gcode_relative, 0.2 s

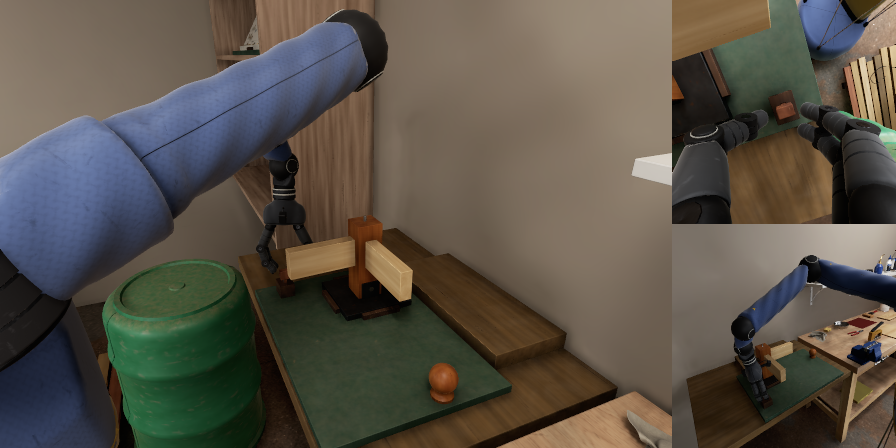R 683 195 79, -16 -12 -98, -73 68 3, 40, tips 0 -32 176, 15 30 177, -15 30 178. Base. Camera 104 -658 606, 62 69 -38, 74 -68 -2

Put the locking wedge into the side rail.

G91 G1 X0.4 Y0.4 Z-4.2 A0.0 B0.0 C0.0 S32.8
M100 (thumb) 0.0 3.2 -0.1
M100 (index) 0.0 -1.4 -0.7
M100 (middle) 0.0 -2.7 -0.6
